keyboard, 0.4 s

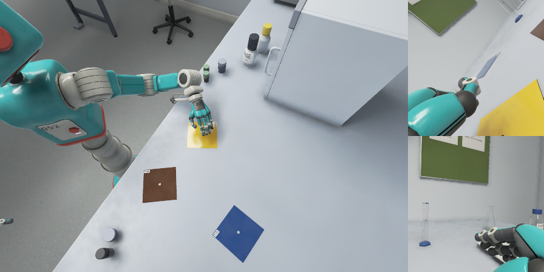R -457 481 10, 89 46 -4, 17 -40 -90, 63, tips 10 -8 81, 14 69 82, 3 70 83, -8 70 80, -19 69 68. L -25 582 337, 10 88 -46, -35 47 81, 0, tips 33 -57 52, 14 -66 83, 3 -67 83, -8 -67 80, -18 -66 69. Camera 606, -2 88 47, 100 2 0

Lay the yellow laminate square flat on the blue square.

L> a2 f30 s4
